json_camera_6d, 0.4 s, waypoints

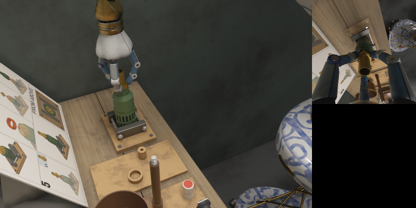R -96 -57 723, 5 77 63, 86 29 -42, 29, tips 0 -22 146, 21 11 146, -19 12 146. Base. Camera 580, -5 -78 -63
{"arm": {"position": [-0.096, -0.057, 0.723], "rotation": [0.513, -0.565, 0.646, 0.857, 0.294, -0.424], "gripper": 0.029, "thumb": [0.000, -0.022, 0.146], "index": [0.021, 0.011, 0.146], "middle": [-0.019, 0.012, 0.146]}, "base": [0.000, 0.000, 0.000]}

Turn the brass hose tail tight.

{"arm": {"position": [-0.095, -0.057, 0.723], "rotation": [0.979, -0.161, 0.122, 0.197, 0.618, -0.761], "gripper": 0.015, "thumb": [0.000, -0.007, 0.139], "index": [0.001, 0.001, 0.136], "middle": [-0.001, 0.000, 0.136]}, "base": [0.000, 0.000, 0.000]}
